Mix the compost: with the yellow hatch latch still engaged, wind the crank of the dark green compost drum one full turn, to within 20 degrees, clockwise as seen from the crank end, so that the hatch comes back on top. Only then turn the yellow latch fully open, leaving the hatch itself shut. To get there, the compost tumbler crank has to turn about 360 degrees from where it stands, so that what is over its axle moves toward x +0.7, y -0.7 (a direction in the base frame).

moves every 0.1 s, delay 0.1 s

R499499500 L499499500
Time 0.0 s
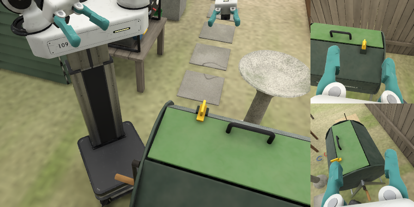C548 R472569362573546450449490415072e359534409 L561607439476522405406518528072e526537511

R499501500 L499500500
R499504500e500504500 L499503500e500504500
R499508500e500509500 L499508500e500509500
R499512500e500514500 L499512500e500513500
R499515500e500517500 L499515500e500516500
R499520500e500519500 L499519500e500520500
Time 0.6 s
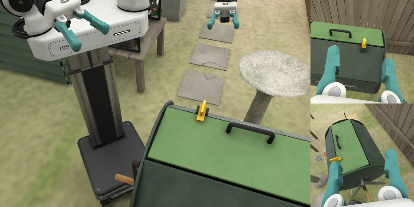C548 R472572362573546450449490415072e359537409 L561611439476522405405518528072e526540511

R499523500e500521500 L499523500e501523500
R499526500e501522499 L499526500e503525501
R499524500e500521499 L499524500e502523500
R499521500e500520500 L499520500e500521500
R499519500e500521500 L499519500e499520500
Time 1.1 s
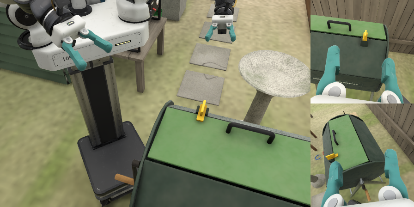C548 R472584362573546450449490415072e359548408 L561623440476522405405518527072e526552511

R499520500e500521500 L499520500e500521500
R499521500e500521500 L499520500e500521500
R499522500e500521500 L499521500e500522500
R499520500e500521500 L499520500e500521500
R499519500e500521500 L499519500e500520500
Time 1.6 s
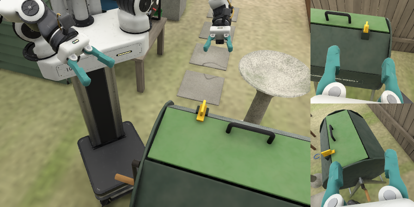C548 R472597362573546450449490415072e359561408 L561635440476522405405518528072e526565511

R499520500e500521500 L499520500e500521500
R499521500e500521500 L499520500e500521500
R499520500e500521500 L499520500e500521500
R499519500e500520500 L499519500e500520499
R499519500e500520501 L499519500e500520499
